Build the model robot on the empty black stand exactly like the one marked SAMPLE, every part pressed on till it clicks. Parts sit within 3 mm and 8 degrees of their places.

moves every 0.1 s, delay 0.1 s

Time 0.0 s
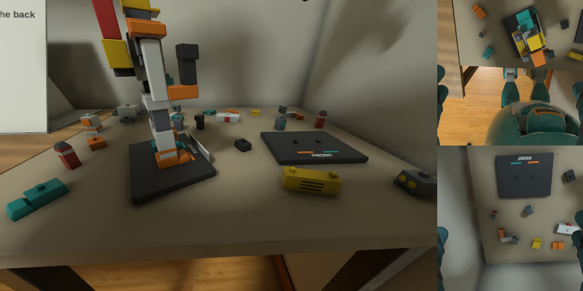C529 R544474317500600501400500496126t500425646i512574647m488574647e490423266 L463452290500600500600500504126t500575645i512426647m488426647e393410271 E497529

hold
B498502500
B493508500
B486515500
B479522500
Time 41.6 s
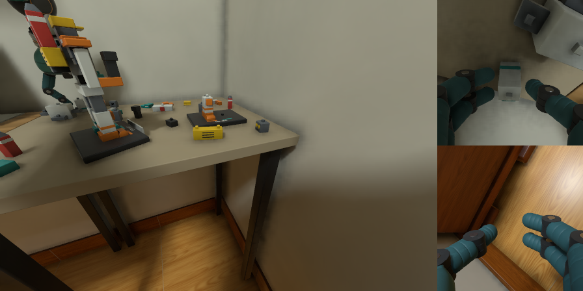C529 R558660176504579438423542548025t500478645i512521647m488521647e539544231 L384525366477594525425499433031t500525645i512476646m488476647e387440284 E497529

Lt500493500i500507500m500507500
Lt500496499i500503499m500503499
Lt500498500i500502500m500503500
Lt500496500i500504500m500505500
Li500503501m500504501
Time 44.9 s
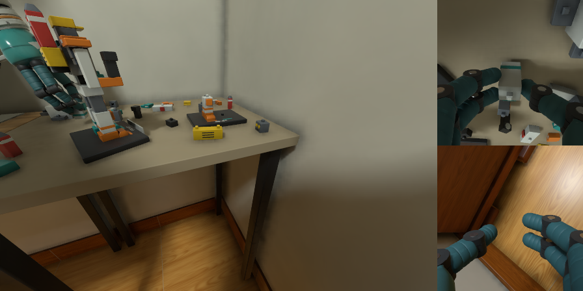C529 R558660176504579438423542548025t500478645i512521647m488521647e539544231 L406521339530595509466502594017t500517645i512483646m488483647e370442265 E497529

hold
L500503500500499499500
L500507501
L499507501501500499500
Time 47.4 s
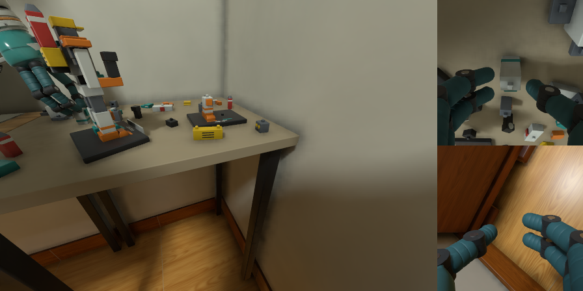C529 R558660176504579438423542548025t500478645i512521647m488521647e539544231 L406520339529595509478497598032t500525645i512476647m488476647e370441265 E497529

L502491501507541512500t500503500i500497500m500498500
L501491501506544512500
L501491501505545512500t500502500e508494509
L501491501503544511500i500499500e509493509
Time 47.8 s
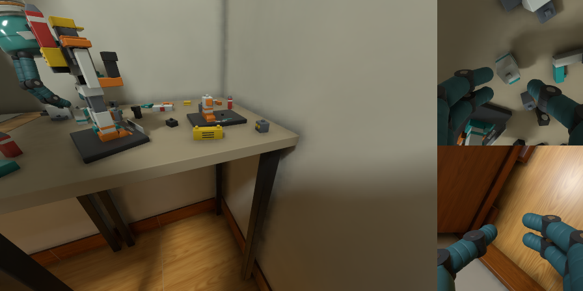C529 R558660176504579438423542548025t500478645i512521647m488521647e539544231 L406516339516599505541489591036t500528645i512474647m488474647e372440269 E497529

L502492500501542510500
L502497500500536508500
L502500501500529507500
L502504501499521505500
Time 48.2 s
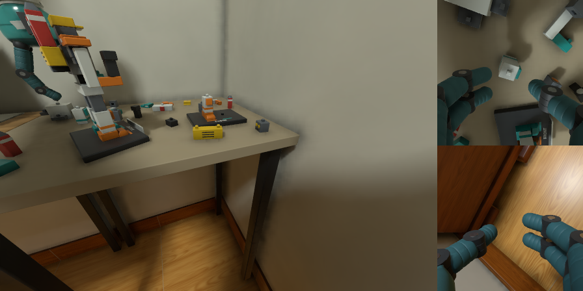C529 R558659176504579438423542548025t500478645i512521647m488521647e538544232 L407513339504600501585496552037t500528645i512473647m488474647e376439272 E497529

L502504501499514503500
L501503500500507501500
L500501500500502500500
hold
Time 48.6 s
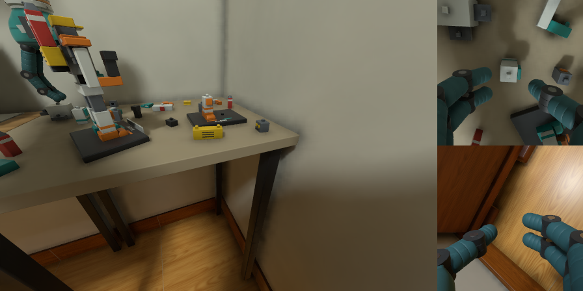C529 R558659176504579438423542548025t500478645i512521647m488521647e538544232 L407514340500600500593500536037t500528645i512473647m488474647e376439274 E497529

hold
L501508500500500500500
L501516500
L500519500
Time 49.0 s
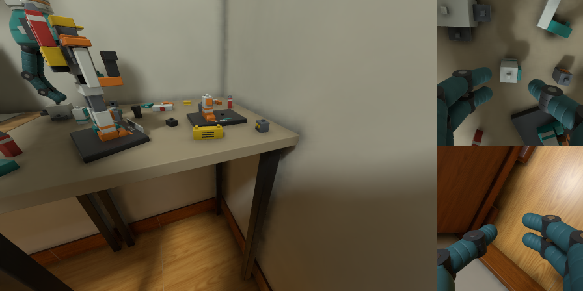C529 R558659176504579438423542548025t500478645i512521647m488521647e538544232 L407517340500600500593500536037t500528645i512473647m488474647e377441274 E497529

L500518500
L500514500
L500510500
L500505500e502498502
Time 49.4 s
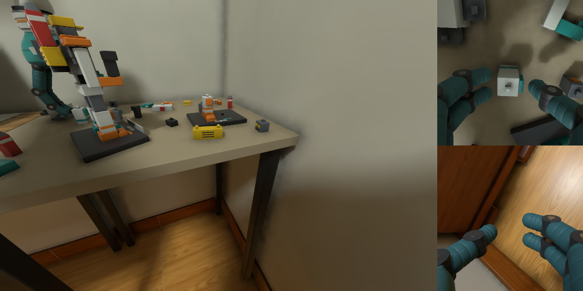C529 R558659176504579438423542548025t500478645i512521647m488521647e538544232 L407524340500600500593500536037t500528645i512473647m488474647e377443275 E497529

hold
hold
Lt500496500i500505500m500505500
Lt500490500i500510500m500506500
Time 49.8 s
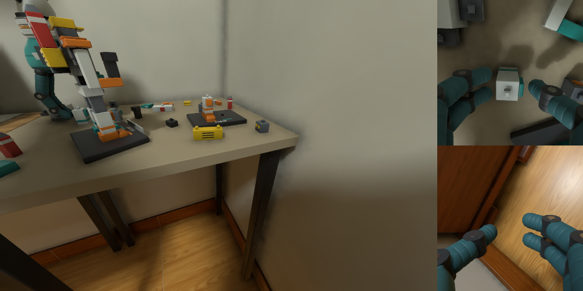C529 R558660176504579438423542548025t500478645i512521647m488521647e539544231 L407525340500600500593500536037t500528645i512473647m488474647e377443276 E497529

Lt500493500i500505500
Lt500495500i500506500m500506500
Lt500496499i500504499m500504499
Lt500486494i500512496m500512496
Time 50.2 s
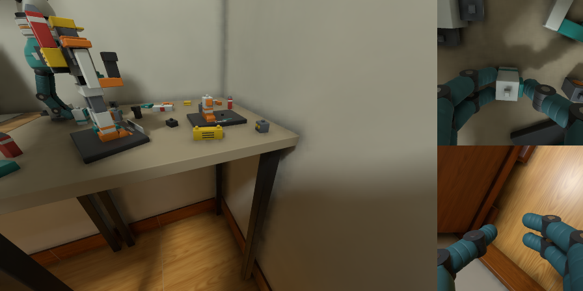C529 R558660176504579438423542548025t500478645i512521647m488521647e539544231 L407525340500600500593500536024t500521646i512480647m488479647e377443275 E497529

Lt500476489i500519493m500518493
Lt500476488i500519492m500518492
Lt500476489i500520492m500519492
hold
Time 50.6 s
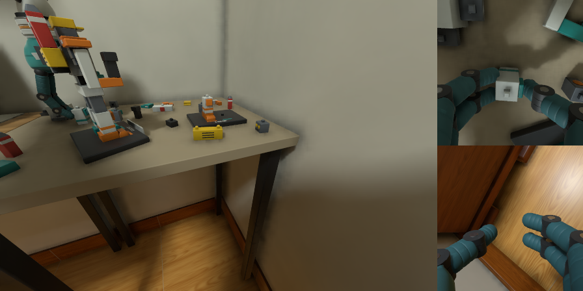C529 R558660176504579438423542548025t500478645i512521647m488521647e539544231 L407525340500600500593500536021t500519644i512481646m488481646e377443275 E497529

Lt500476489i500521492m500520492
L500498500t500475488
L500492500
L500484499500501500500
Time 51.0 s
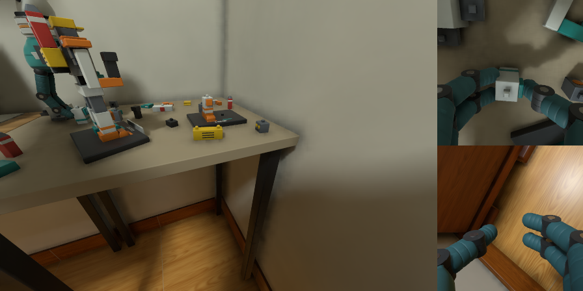C529 R558660176504579438423542548025t500478645i512521647m488521647e539544231 L407523340500600500593500536020t500519644i512481646m488481646e377442275 E497529

L498474495500505500500
L495467488500512500500
L490474475500526500500
L485485464500540500500
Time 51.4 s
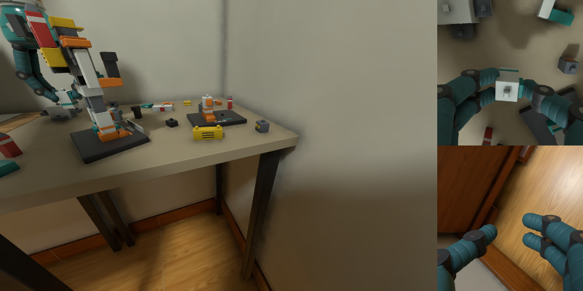C529 R558660176504579438423542548025t500478645i512521647m488521647e539544231 L405512334500600500599500515020t500519644i512481646m488481646e372438268 E497529

L483495458500546500500
L486500457500547500500
L493502456501548500500
L502501456501548500500
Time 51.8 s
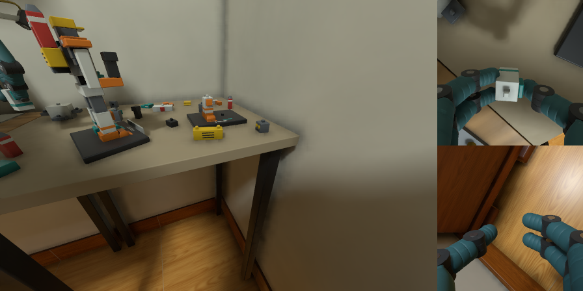C529 R558660176504579438423542548025t500478645i512521647m488521647e539544231 L399510317500600501589500454020t500519644i512481646m488481646e365438254 E497529

L512502458500548500500
L521502461500547501500
L527502464500546501500
L528503468500544501500
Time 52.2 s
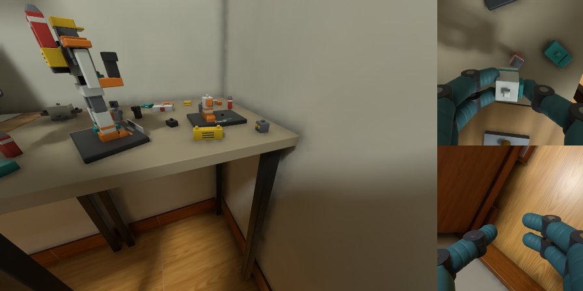C529 R558660176504579438423542548025t500478645i512521647m488521647e539544231 L408511297501600502528502404020t500519644i512481646m488481646e360439240 E497529

L526507473500537500500
L521511479500527500500
L513514488500515500500t500476489i500521491
L506514495500506500500
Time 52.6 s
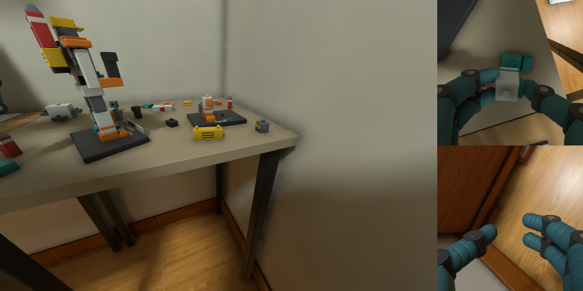C529 R558660176504579438423542548025t500478645i512521647m488521647e539544231 L417516288501600503486503401020t500519644i512481646m488481646e360439240 E497529

L502509498
hold
hold
hold
L499502501499499499500
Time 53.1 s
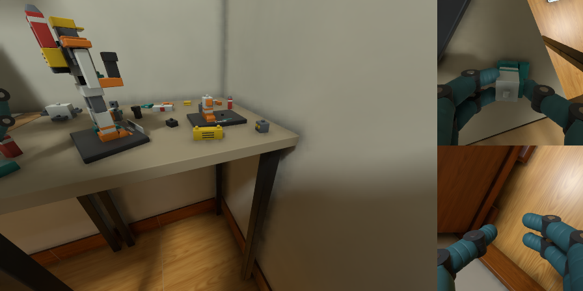C529 R558660176504579438423542548025t500478645i512521647m488521647e539544231 L417518287501600503484503401020t500519644i512481646m488481646e360440241 E497529

L498505501
L499506501
L500507500
L500507500
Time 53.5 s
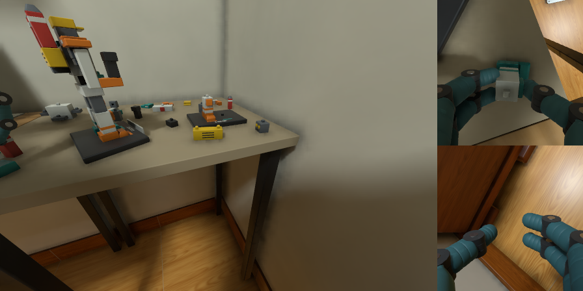C529 R558660176504579438423542548025t500478645i512521647m488521647e539544231 L417520288502600502485502401020t500519644i512481646m488481646e360441242 E497529

L500508500
L500509500
L500512500
L500513500
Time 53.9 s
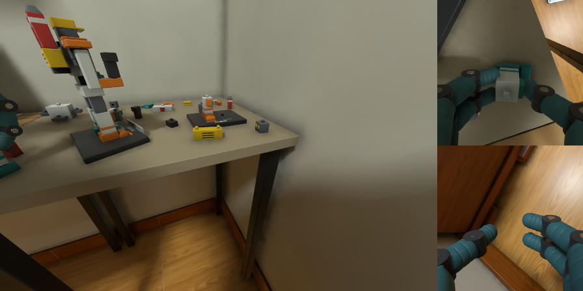C529 R558660176504579438423542548025t500478645i512521647m488521647e539544231 L417522288502600502485503401020t500519644i512482646m488481646e360441243 E497529

Lt500474488m500520492
L499506499
L499500499
L500500499
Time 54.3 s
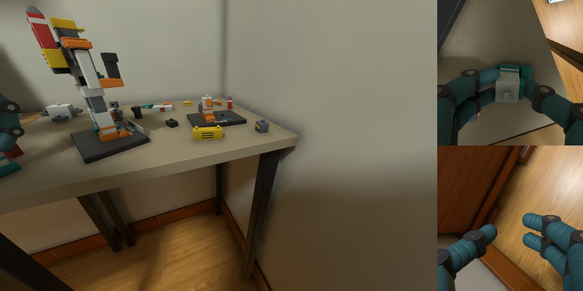C529 R558660176504579438423542548025t500478645i512521647m488521647e539544231 L417522288502600502485502401020t500519644i512482646m488481645e360441242 E497529

hold
hold
L500498500
L500496500
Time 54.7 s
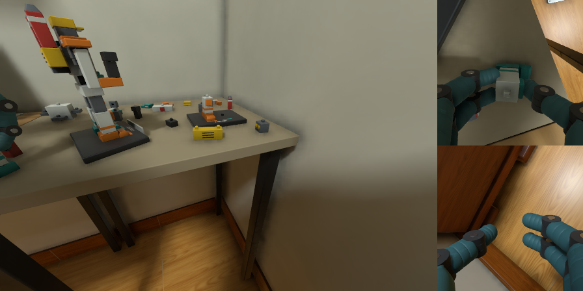C529 R558660176504579438423542548025t500478645i512521647m488521647e539544231 L417522287502600502485502401020t500519644i512482646m488481646e360441242 E497529

hold
L500498500
hold
hold
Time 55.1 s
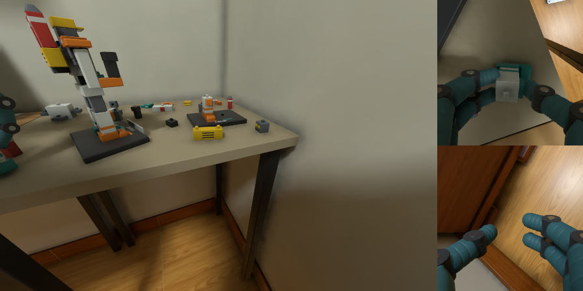C529 R558660176504579438423542548025t500478645i512521647m488521647e539544231 L417520287502600502485502401020t500519644i512482646m488481646e360441242 E497529

L500492500
L500481500
L500469500
L500458500
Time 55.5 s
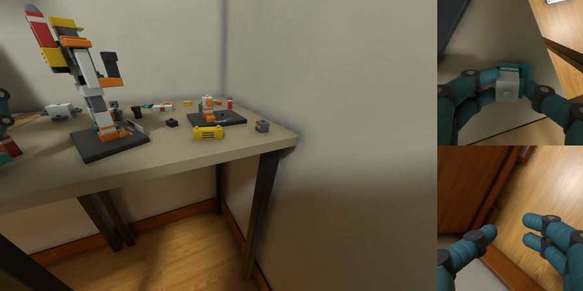C529 R558660176504579438423542548025t500478645i512521647m488521647e539544231 L417515287502600502485502401020t500519644i512482646m488481646e360439239 E497529

L500449499
L501443499
L501442500
L505444501
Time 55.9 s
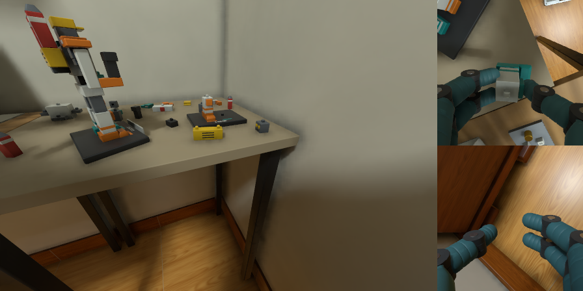C529 R558660176504579438423542548025t500478645i512521647m488521647e539544231 L417492287502600502485503401020t500519644i512482646m488481646e360436237 E497529

L520454506499497500500e510487526
L537469512499494500500e518482542
L550486516500493500500
L555501516500492500500
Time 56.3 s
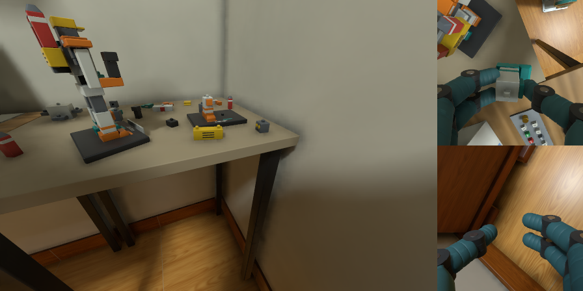C529 R558660176504579438423542548025t500478645i512521647m488521647e539544231 L428474291502600502491502400020t500519644i512482646m488481646e367429253 E497529

L556508516500491500500
L555510518500491500500e539489548
L555511521500491499500e543490544
L553511525500491499500e545494540
